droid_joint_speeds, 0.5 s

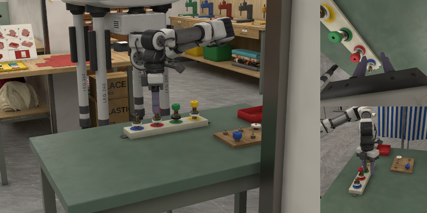R joints -35 109 84 113 71 88 -142, 647 -177 102, 1 0 -100, 90 -43 1, 39. Torso joints 575. Base. Camera 1895 -847 500, -84 46 -27, 49 87 -3

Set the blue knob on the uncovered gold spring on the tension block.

[-0.16, -0.04, 0.11, -0.45, 0.06, 0.05, 0.10, 0.64, -0.001, 0.000, 0.000, 0.000]
